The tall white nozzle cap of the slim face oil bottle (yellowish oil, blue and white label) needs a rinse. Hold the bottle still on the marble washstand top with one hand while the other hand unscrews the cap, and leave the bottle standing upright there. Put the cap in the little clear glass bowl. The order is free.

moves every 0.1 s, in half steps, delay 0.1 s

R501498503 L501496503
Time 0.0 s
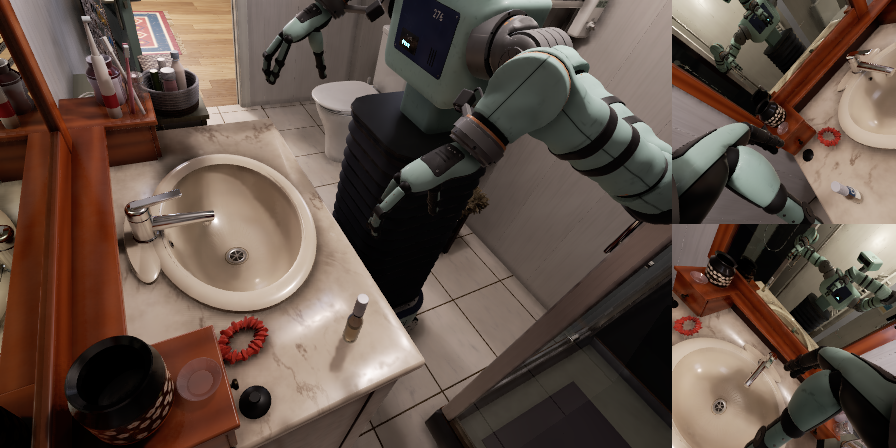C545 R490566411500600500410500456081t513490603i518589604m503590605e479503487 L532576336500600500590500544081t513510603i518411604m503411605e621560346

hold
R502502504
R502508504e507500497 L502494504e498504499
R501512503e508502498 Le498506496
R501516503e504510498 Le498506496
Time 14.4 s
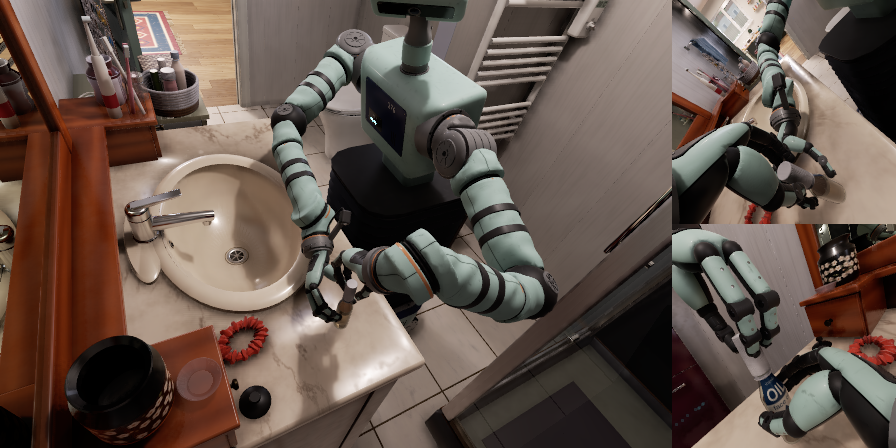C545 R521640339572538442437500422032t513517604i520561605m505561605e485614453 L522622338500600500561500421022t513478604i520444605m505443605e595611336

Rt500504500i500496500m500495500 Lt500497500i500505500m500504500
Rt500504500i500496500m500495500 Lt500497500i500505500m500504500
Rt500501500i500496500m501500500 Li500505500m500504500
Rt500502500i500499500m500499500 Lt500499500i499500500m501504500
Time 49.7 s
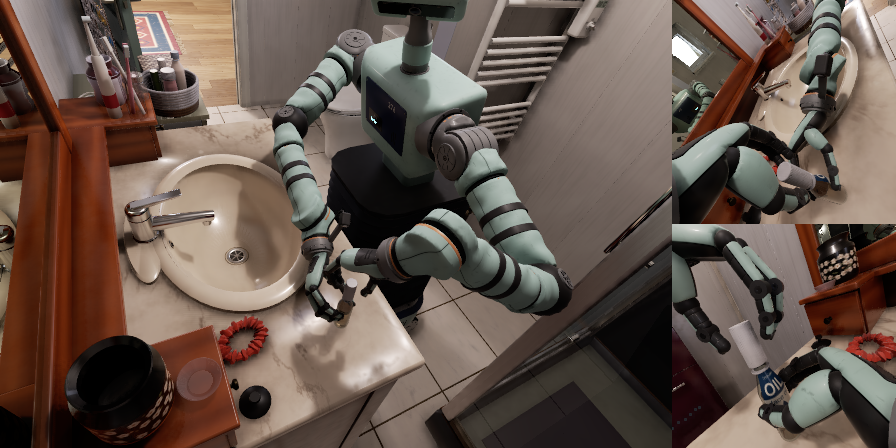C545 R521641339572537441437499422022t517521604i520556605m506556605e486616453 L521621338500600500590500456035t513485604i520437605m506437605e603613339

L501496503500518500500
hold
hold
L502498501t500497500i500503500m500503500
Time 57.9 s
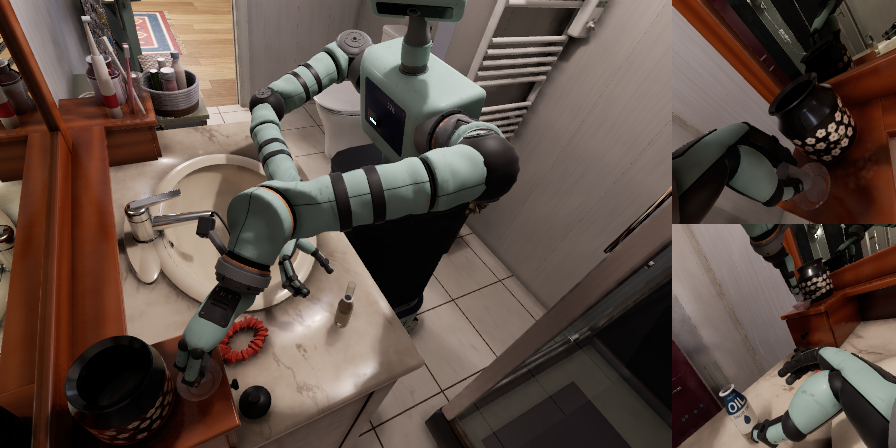C545 R507635350572537441437500422058t513504605i520574605m505575605e470611464 L470611298485598484529520594012t513473604i520449605m505448605e556560348

L502510504
L502506504
L502502504
hold
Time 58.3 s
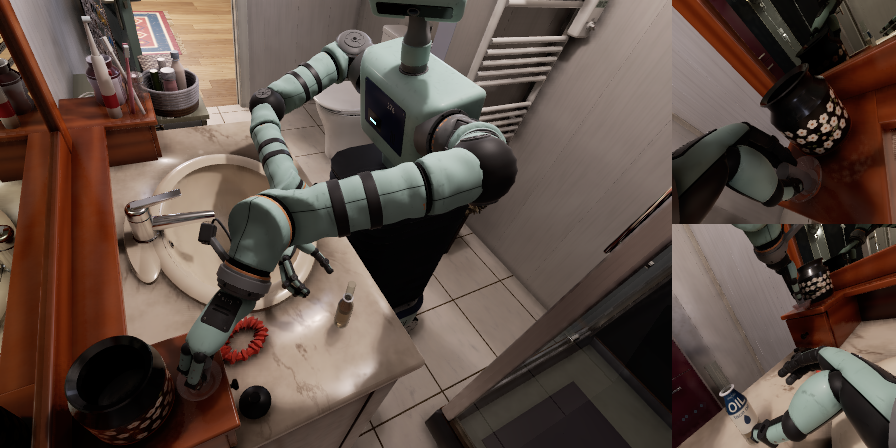C545 R507635350572537441437500422058t513504605i520574605m505575605e470611464 L470614299485598484529520594012t513473604i520449605m505448605e556560348

hold
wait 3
L501494506
hold
hold
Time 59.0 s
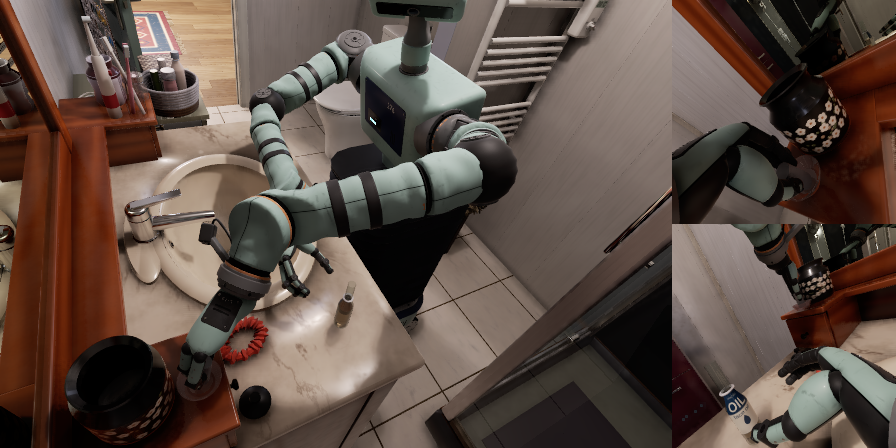C545 R507635350572537441437500422058t513504605i520574605m505575605e470611464 L470614299485598484529520594012t513473604i520449605m505448605e556560348

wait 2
L501498503t501491497i499505498m500504498
Lt500497499i500502499m500502499
Lt500501500i500499500m500499500
L502496504t500501500i500498500
Lt500501500i500498500m500498500
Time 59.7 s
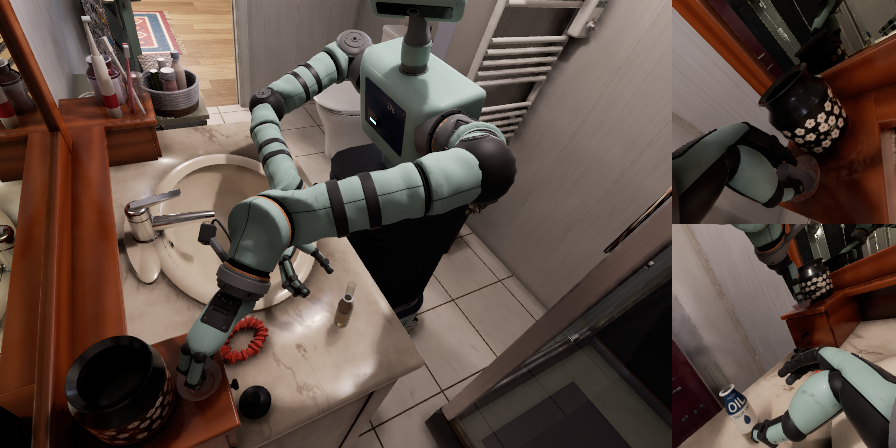C545 R507635350572537441437500422058t513504605i520574605m505575605e470611464 L470614299485598484529520594015t512475604i520448605m505447605e555560348

Lt500502500i500498500m500497500
Lt500506500i500493500m500494500
Lt500509500i500490500m500491500
Li500491500
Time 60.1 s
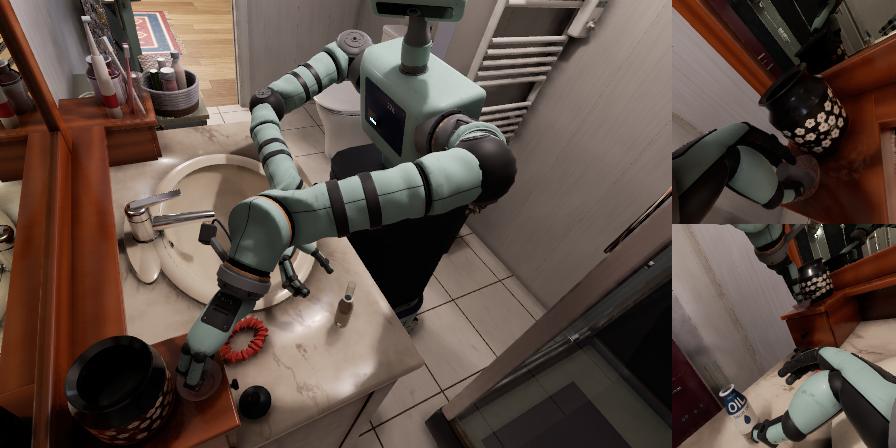C545 R507635350572537441437500422058t513504605i520574605m505575605e470611464 L470614299485598484529520594023t512479604i520444605m505442605e555560348

hold
Lm501498500
hold
L502494504
L504486505
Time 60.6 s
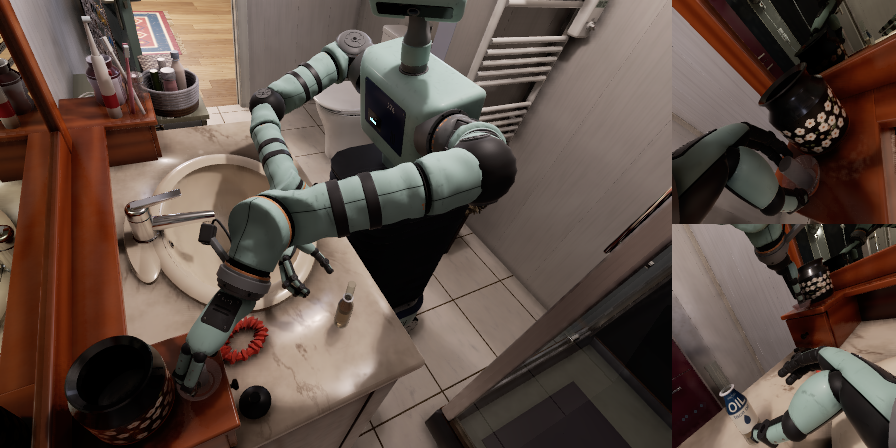C545 R507635350572537441437500422058t513504605i520574605m505575605e470611464 L470614299485598484529520594036t512485604i520437605m506436605e556560348

L506476506
L509460508
L509446511
L510442514e510492499
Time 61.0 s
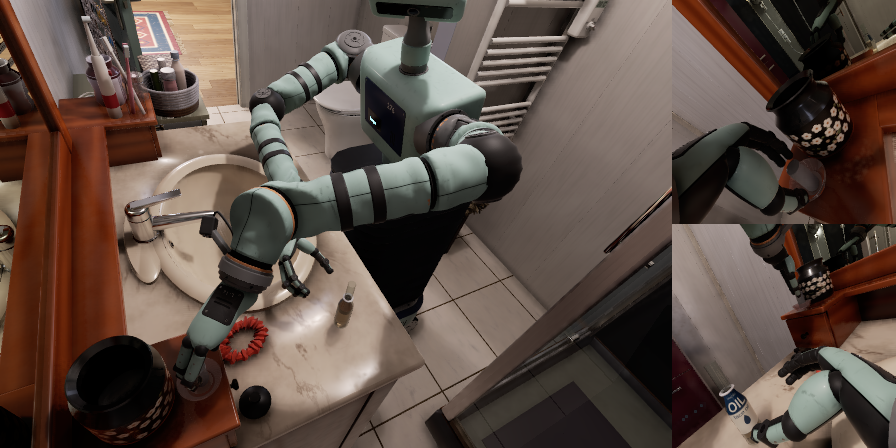C545 R507635350572537441437500422058t513504605i520574605m505575605e470611464 L471610299485598484529520594036t512485604i520437605m506436605e557559348

L510444514
L508456510
L504468508
L503482507
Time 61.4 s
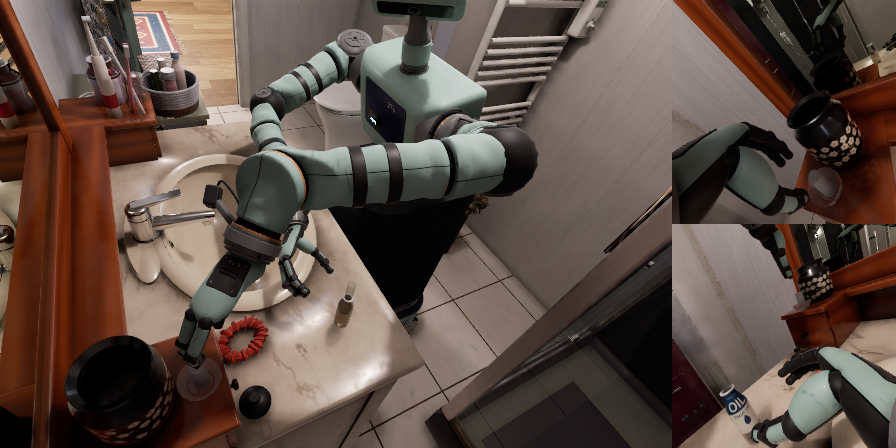C545 R507635350572537441437500422058t513504605i520574605m505575605e470611464 L473599301485598484529520594036t512485604i520437605m506436605e560556348

hold
hold
hold
hold
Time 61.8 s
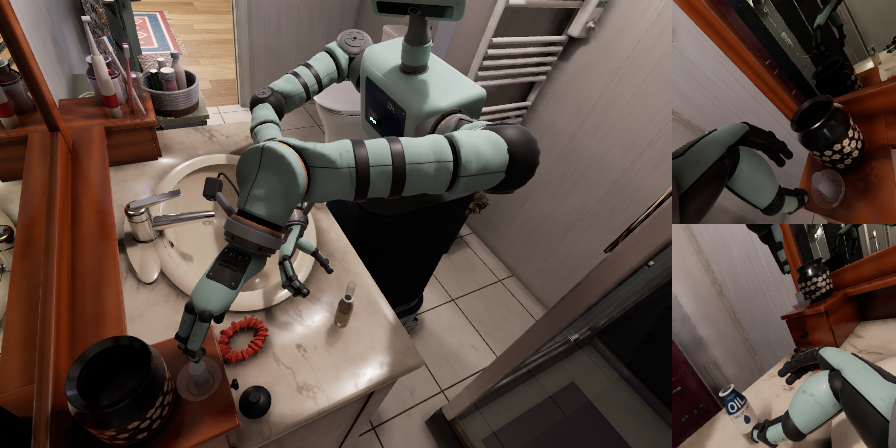C545 R507635350572537441437500422058t513504605i520574605m505575605e470611464 L473597302485598484529520594036t512485604i520437605m506436605e561555348

hold
hold
hold
hold
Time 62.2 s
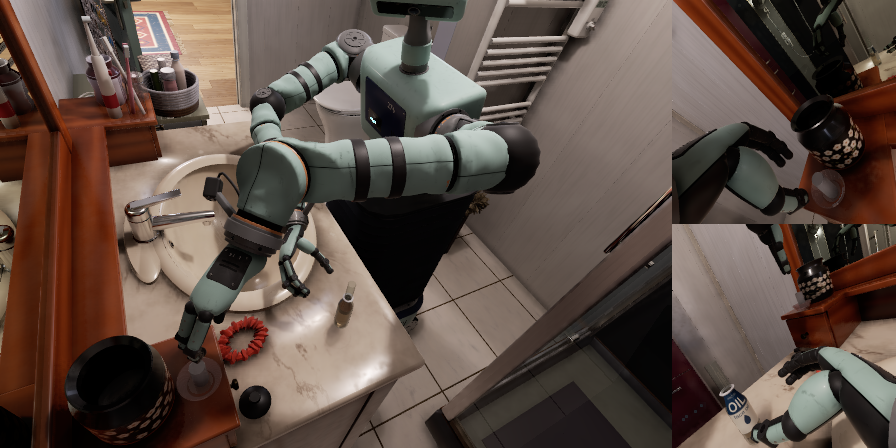C545 R507635350572537441437500422058t513504605i520574605m505575605e470611464 L473597302485598484529520594036t512485604i520437605m506436605e561555348

hold
hold
hold
hold
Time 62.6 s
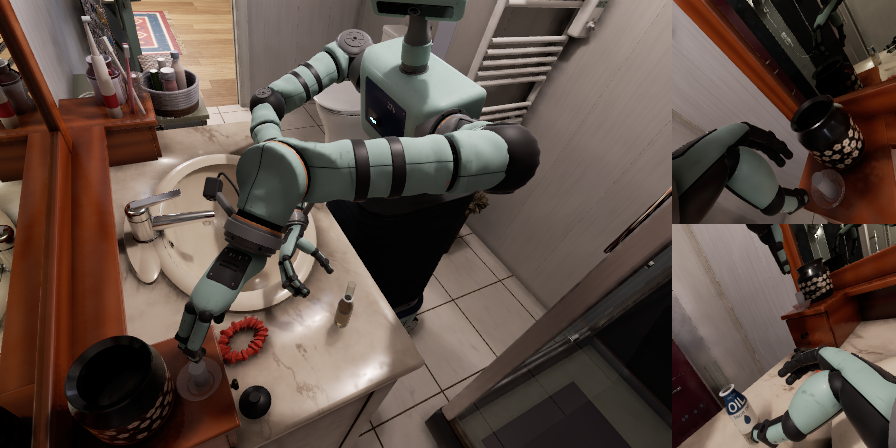C545 R507635350572537441437500422058t513504605i520574605m505575605e470611464 L473597302485598484529520594036t512485604i520437605m506436605e561555348

done
